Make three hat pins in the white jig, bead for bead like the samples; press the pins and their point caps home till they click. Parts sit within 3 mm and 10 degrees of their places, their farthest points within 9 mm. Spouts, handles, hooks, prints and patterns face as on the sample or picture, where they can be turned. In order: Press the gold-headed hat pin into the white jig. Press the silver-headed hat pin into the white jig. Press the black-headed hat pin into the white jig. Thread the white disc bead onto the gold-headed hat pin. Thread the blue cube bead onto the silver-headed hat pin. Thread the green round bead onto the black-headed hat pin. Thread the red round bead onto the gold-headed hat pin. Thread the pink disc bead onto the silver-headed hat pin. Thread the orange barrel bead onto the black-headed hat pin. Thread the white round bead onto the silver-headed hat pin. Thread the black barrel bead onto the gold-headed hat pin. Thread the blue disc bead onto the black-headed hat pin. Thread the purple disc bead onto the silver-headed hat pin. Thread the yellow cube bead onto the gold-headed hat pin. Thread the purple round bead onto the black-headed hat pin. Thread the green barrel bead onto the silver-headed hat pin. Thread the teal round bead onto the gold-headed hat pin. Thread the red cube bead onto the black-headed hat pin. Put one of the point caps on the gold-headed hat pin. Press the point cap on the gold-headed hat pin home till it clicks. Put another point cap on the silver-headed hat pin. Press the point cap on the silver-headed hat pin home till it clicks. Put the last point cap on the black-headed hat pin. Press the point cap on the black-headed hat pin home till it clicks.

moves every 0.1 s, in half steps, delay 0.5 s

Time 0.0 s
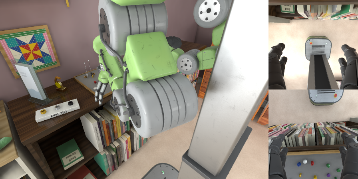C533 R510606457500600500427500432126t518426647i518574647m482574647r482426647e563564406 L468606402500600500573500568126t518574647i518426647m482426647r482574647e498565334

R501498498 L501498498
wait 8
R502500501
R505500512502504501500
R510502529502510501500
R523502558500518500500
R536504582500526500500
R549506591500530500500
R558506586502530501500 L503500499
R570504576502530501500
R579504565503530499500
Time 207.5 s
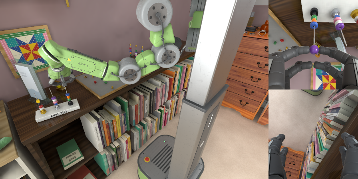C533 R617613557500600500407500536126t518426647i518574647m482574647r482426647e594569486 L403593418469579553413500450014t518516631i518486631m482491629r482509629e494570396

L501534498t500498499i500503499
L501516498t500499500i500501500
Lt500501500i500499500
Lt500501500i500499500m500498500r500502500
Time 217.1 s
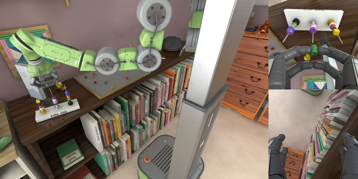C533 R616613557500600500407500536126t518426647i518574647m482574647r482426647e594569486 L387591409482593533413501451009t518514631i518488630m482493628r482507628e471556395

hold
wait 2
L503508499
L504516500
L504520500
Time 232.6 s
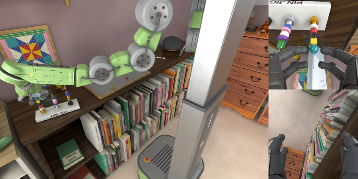C533 R616613557500600500407500536126t518426647i518574647m482574647r482426647e594569486 L372603400470579554413500451026t518522630i518479631m482480630r482520630e465563386

L504448502
L513422515
L523418536498500499500
L539446561495496496500
L552488585494492495500t500499500
L560522596493492492500
L558536595493492492500
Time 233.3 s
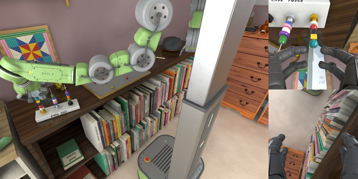C533 R616613557501600500407500536126t518426647i518574647m482574647r482426647e594569486 L372599400469579554413500451026t518522630i518479631m482479630r482520630e465561386

L556542590494492495500
L556544590494492495500
L556544590494494495500m500501500
L555544592495494493500
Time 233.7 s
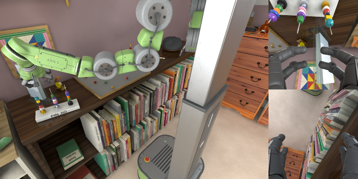C533 R616613557501600500407500536126t518426647i518574647m482574647r482426647e594569486 L379589411469581550415500448026t518521630i518479631m482479630r482520630e471561392

L555544592494492495500
L554544589494492495500
L556546590494492495500t500499500i500501500
L556544590495494493500
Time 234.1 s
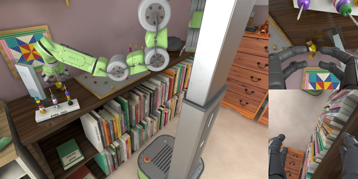C533 R617613557501600500407500536126t518426647i518574647m482574647r482426647e594569486 L390597430470585544418500443025t518521630i518479631m482479630r482520630e483568401

L554542589494494495500
L554542586494492495500
L553542584494492495500r500499500
L547538576495494496500
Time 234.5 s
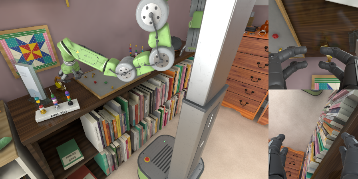C533 R617613557501600500407500536126t518426647i518574647m482574647r482426647e594569486 L402606449471588537422500438025t518521630i518479631m482480630r482520630e492572407

L535528560497496496500
L525520539497496496500
L514508518
L506502505
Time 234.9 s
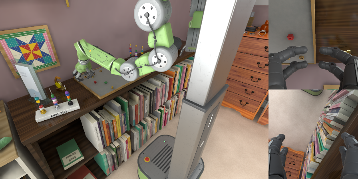C533 R617613557500600500407500536126t518426647i518574647m482574647r482426647e594569486 L413616467472591531425500434024t518520630i518480630m482480630r482520630e497574412

L501498498
hold
hold
hold
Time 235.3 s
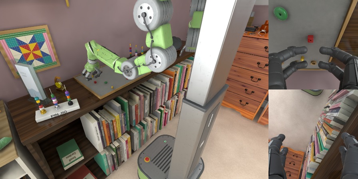C533 R617614558500600500407500536126t518426647i518574647m482574647r482426647e594569486 L421622480474593527428500431024t518520630i518480630m482480630r482519630e498575416

L499498497
hold
hold
L499500497
hold
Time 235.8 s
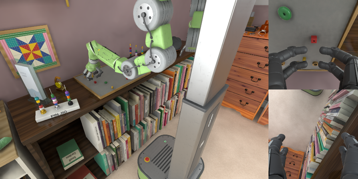C533 R617614557500600500407500536126t518426647i518574647m482574647r482426647e594569486 L422623481474593527428500431024t518520630i518480630m482480630r482519630e498575416

hold
L502516496
L504532495
L504540495
L501532498
L501520498
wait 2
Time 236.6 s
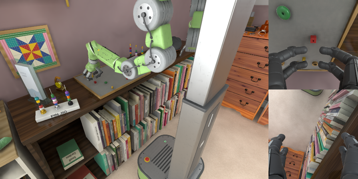C533 R617613558500600500407500536126t518426647i518574647m482574647r482426647e594569486 L421624481474593527428500431024t518520630i518480630m482480630r482519630e498575416

L501500498t500498500i500503500m500503500r500498500
Lt500495500i500505500m500505500r500496500
hold
Lt500496500i500505500m500505500r500496500
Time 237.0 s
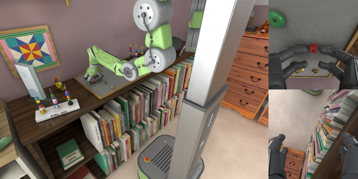C533 R617613557500600500407500536126t518426647i518574647m482574647r482426647e594569486 L421630481474593527428500431024t518520630i518480630m482480630r482519630e498577416

Lt500497500i500505500m500505500r500496500
Li500505500m500505500r500496501
Lt500502500i500499500m500505500r500496501
Li500499500m500505500r500496500
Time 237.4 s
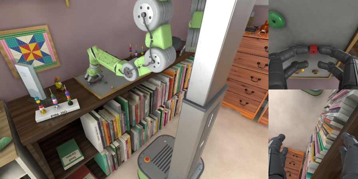C533 R617613557500600500407500536126t518426647i518574647m482574647r482426647e594569486 L422631481474593527428500431017t518517630i518483630m482483630r482517630e498577416

Lm500505500r500495500
Lm500505500r500495500
Lm500504500r500495500
Lt500497499i500502499m500501499r500499499
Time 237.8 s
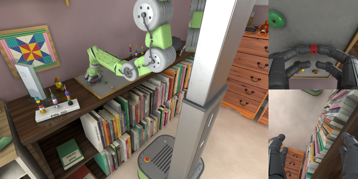C533 R617613558500600500407500536126t518426647i518574647m482574647r482426647e594569486 L422631481474593527428500431011t518514631i518487631m482488630r482513631e498577416

Lt500495498i500506497m500504497r500496497
Lt500494498i500508497m500506496r500494496
Li500507497
Lm500506497
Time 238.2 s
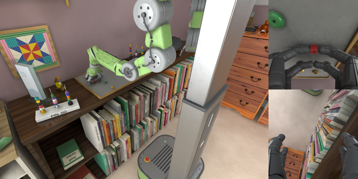C533 R617614558500600500407500536126t518426647i518574647m482574647r482426647e594569486 L422631481474593527428500431014t518516631i518486631m482494631r482508631e498577416

Lt500496498
hold
hold
L498480490
L496462480500502500500
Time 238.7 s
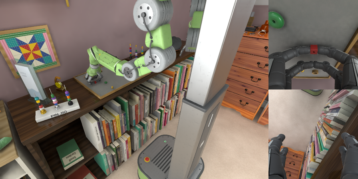C533 R617613558500600500407500536126t518426647i518574647m482574647r482426647e594569486 L422631481474593527428500431010t518513630i518488630m482495630r482507630e498577416

L491448464500504500500
L485446448500504500500
L480446432500506500500
L476446422500508500500
L475446414500510500500
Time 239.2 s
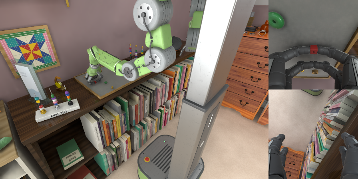C533 R617614558500600500407500536126t518426647i518574647m482574647r482426647e594569486 L422630480474593527428500431010t518513630i518488630m482495630r482507630e498577416

L474448412500512500500
L475448410500512500500
L473448409498512499500
L473448409498512499500
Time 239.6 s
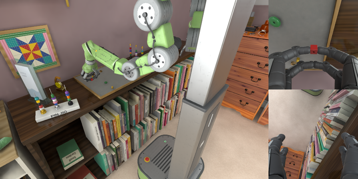C533 R617614557500600500407500536126t518426647i518574647m482574647r482426647e594569486 L419619471475593528426500433010t518513630i518488630m482495630r482507630e499575412

L473446409498512499500
L475448410500510500500
L474450412500510500500
L477456415500508500500
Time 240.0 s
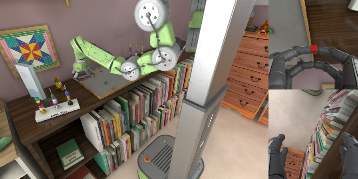C533 R617613557500600500407500536126t518426647i518574647m482574647r482426647e594569486 L413608453477592530421500439010t518513630i518488630m482495630r482507630e497572408

L478464422498508499500
L484482441
L489496459
L496504480
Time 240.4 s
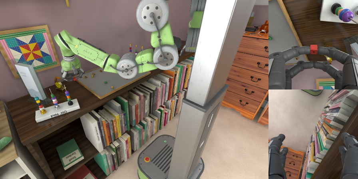C533 R617613557500600500407500536126t518426647i518574647m482574647r482426647e594569486 L408598435479593532416500446010t518513630i518488630m482495630r482507630e492566404

hold
L503498499
hold
hold
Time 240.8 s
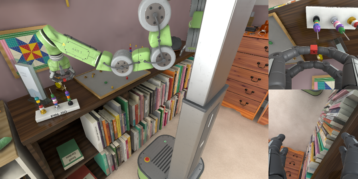C533 R617613557500600500407500536126t518426647i518574647m482574647r482426647e594569486 L403590420482593533413500451010t518513630i518488630m482495630r482507630e486561400

hold
hold
hold
hold
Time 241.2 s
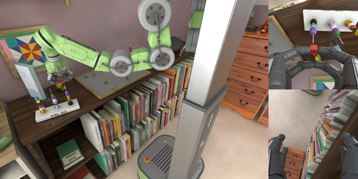C533 R617613557500600500407500536126t518426647i518574647m482574647r482426647e594569486 L402591417482593532413500451010t518513630i518488630m482495630r482507630e486561399

L504508500
L504518500
Re500498500 L503522499e502520501
L502516501
L501510498
L501502498
hold
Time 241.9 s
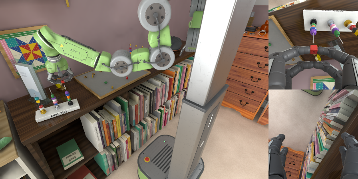C533 R617613557500600500407500536126t518426647i518574647m482574647r482426647e594569486 L402592417482593532413500451010t518513630i518488630m482495630r482507630e486561399

hold
L503498499
L503500499
L503512499
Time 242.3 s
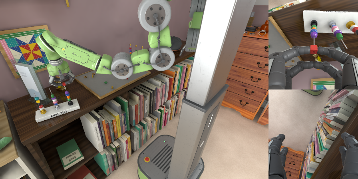C533 R617613557501600500407500536126t518426647i518574647m482574647r482426647e594569486 L403595418482593532413500451010t518513630i518488630m482495630r482507630e486564399

L501524498
L501532498
L501532498
L503528499
L503522499i500505498m500504498r500496498
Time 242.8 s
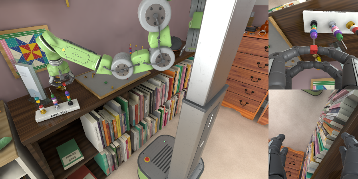C533 R617613557500600500407500536126t518426647i518574647m482574647r482426647e594569486 L403595418482593532413500450010t518513630i518488630m482495630r482507630e486564399

L503512499t500499499i500502499m500502499r500498499
Lt500501500i500499500m500499500r500501500
Lt500502500i500499500r500501500
L501500498500502500500t500502500i500498500m500498500r500502500
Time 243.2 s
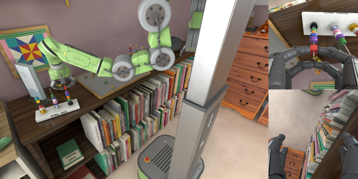C533 R617613557500600500407500536126t518426647i518574647m482574647r482426647e594569486 L402601418482593532413500451010t518513630i518488630m482495630r482507630e487567399

Lt500502500i500498500m500498500r500502500
Lt500505500i500494500m500493500r500507500
L503498499t500506500i500493500m500487500r500511500
Lt500503500i500495500r500510500
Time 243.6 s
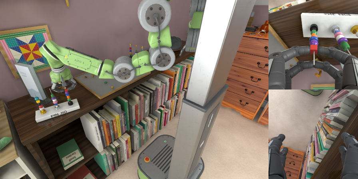C533 R617613557500600500407500536126t518426647i518574647m482574647r482426647e594569486 L403604418482593532413500451012t518514630i518487631m482494630r482508630e488569399

Lt500501500
hold
hold
hold
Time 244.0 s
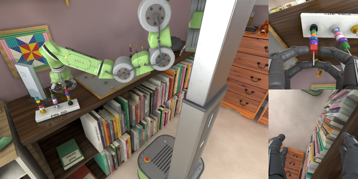C533 R617613557500600500407500536126t518426647i518574647m482574647r482426647e594569486 L402605418482593533413500451019t518518630i518483631m482490630r482512630e488569399

hold
L501476498
L504452502
L512438526502498501500
L521444553502494501500
L529476577502490501500
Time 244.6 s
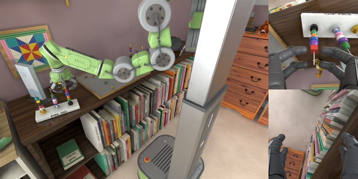C533 R617613557500600500407500536126t518426647i518574647m482574647r482426647e594569486 L403605418482593532413500451025t518521630i518479631m482480630r482520630e488569399

L536510591502488501500t500499500i500501500
L538536596502488501500
L536540595504488502500
L535542593504486502500
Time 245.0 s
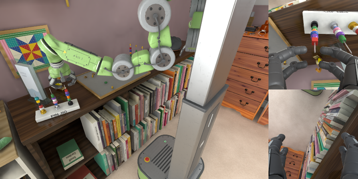C533 R616613557500600500407500536126t518426647i518574647m482574647r482426647e594569486 L403597420481593533413500451025t518521630i518479631m482480630r482520630e487565400

L535542593504486502500i500501500
L535542593503486504500i500500499
L537544594503488504500i500500499
L537544594504488502500i500499500
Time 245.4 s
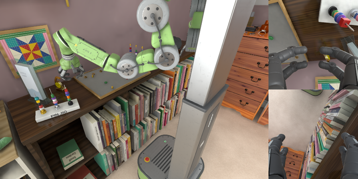C533 R617614558500600500407500536126t518426647i518574647m482574647r482426647e594569486 L411598440478592531418499443024t518520630i518480631m482480630r482520630e496569405

L538542592504486502500
L543544585504484502500i500500501m500501500r500499500
L553542575505484504500m500500501r500499500
L572538540505480504500t500498499i500504499m500503499r500496499
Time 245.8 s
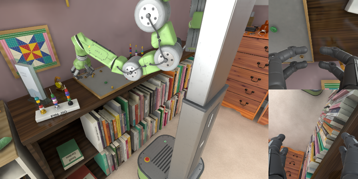C533 R617613557500600500407500536126t518426647i518574647m482574647r482426647e594569486 L418607459473591530424499435023t518520630i518481630m482480630r482520630e501573409

L587532500505478503500t500500501i500501500m500500501r500499500
L588520456505480503500t500499500m500501500
L581508430504484502500t500501500
L571502419502486501500t500499500
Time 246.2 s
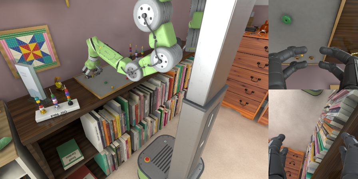C533 R617614558500600500407500536126t518426647i518574647m482574647r482426647e594569486 L424615476469591529430499429024t518520630i518480631m482480630r482520630e503575412

L559500424502488501500
L544500441502492501500
L531500459500496500500
L515500478
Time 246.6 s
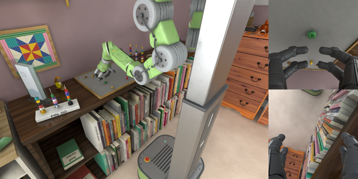C533 R617614558500600500407500536126t518426647i518574647m482574647r482426647e594569486 L440622478463589526441499419021t518519631i518482631m482481631r482518630e514578404

L504500491500498500500
hold
hold
hold
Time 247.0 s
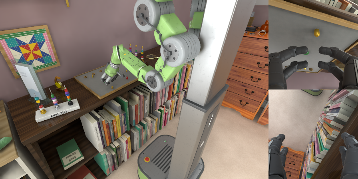C533 R617613557500600500407500536126t518426647i518574647m482574647r482426647e594569486 L453622463460588525448500414021t518518631i518481631m482481631r482518630e527577389

hold
L501516498
L501534498
L501542498
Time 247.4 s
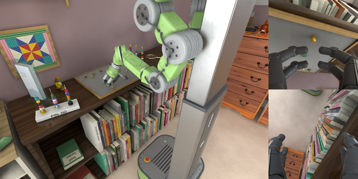C533 R617613557500600500407500536126t518426647i518574647m482574647r482426647e594569486 L455622461459588524449500414021t518518631i518481631m482481631r482518630e529576387

L501534498
L501520498
hold
hold
L501500498t500498500i500503500m500503500r500498500
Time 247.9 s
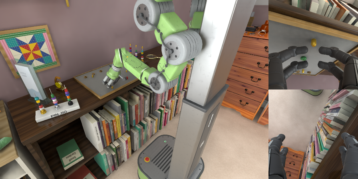C533 R617613557500600500407500536126t518426647i518574647m482574647r482426647e594569486 L455627461459588524449500414021t518518631i518481631m482481631r482518630e529577386

Lt500495500i500505500m500505500r500495500
Li500505500m500505500
Lt500496500i500505500m500505500r500495500
Lt500497500i500505500m500505500r500495500
Lt500497500i500505500m500505500r500495500
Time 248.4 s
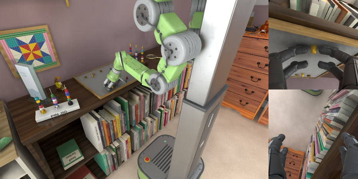C533 R617613557500600500407500536126t518426647i518574647m482574647r482426647e594569486 L455630461459588524449500414021t518518631i518481631m482481631r482518630e530578386

Lt500502500i500500499m500505500r500495501
Li500499499m500505500r500495500
Lm500505500r500495500
Lt500497499i500504499m500502499r500498499
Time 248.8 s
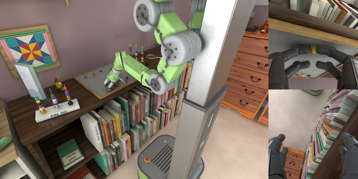C533 R617613557500600500407500536126t518426647i518574647m482574647r482426647e594569486 L455630461459588524449500414011t518513631i518487631m482487631r482513630e530578386

Lt500495498i500507497m500504497r500496497
Lt500494498i500509497m500505496r500495496
hold
Lt500495498m500505497r500495497
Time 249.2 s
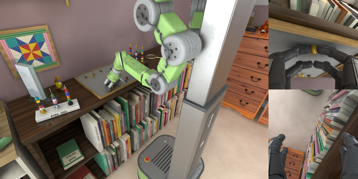C533 R617613557500600500407500536126t518426647i518574647m482574647r482426647e594569486 L455630461459588524449500414012t518515631i518487631m482492631r482508631e530578386

hold
hold
L492482507
L483466521
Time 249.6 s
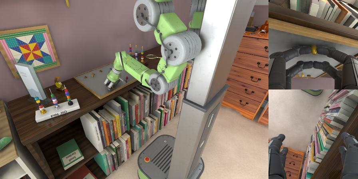C533 R617613557500600500407500536126t518426647i518574647m482574647r482426647e594569486 L455630461459588524449500414008t518513631i518489630m482494630r482506630e530578386

L465464545500504500500
L448476566498510499500
L425480563498516499500
L412478544500518500500
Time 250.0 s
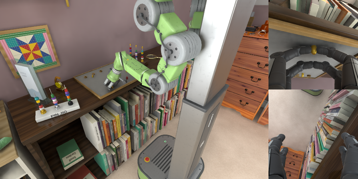C533 R617613557500600500407500536126t518426647i518574647m482574647r482426647e594569486 L455630461459588524449500414007t518513631i518489631m482494630r482506630e530578386

L407470499503518499500
L412460457502516501500
L422456426500514500500
L429456417500514500500
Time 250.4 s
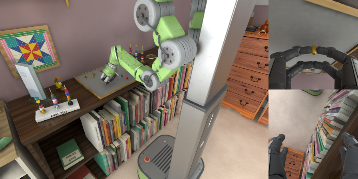C533 R617613557500600500407500536126t518426647i518574647m482574647r482426647e594569486 L447624471460588525445500416007t518513631i518489631m482494630r482506630e522578395

L433458414500512500500
L432458416499512502500
L433460414499512502500
L433458414500512500500
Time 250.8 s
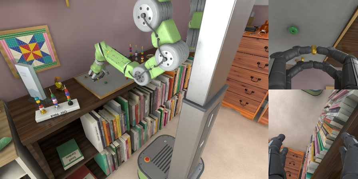C533 R617614558500600500407500536126t518426647i518574647m482574647r482426647e594569486 L426616468465588531435500424007t518513631i518489631m482494630r482506630e511577405

L433458414500512500500
L433458414500512500500
L435458415499512502500
L435458415499512502500
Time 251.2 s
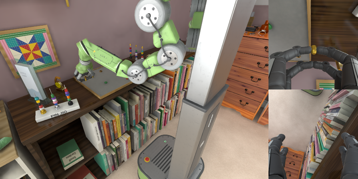C533 R617613557500600500407500536126t518426647i518574647m482574647r482426647e594569486 L414609453467588534429500430007t518513631i518489631m482494630r482506630e505575405

L436458413497512501500
L436458413498512499500
L433458414500512500500
L435462415499512502500
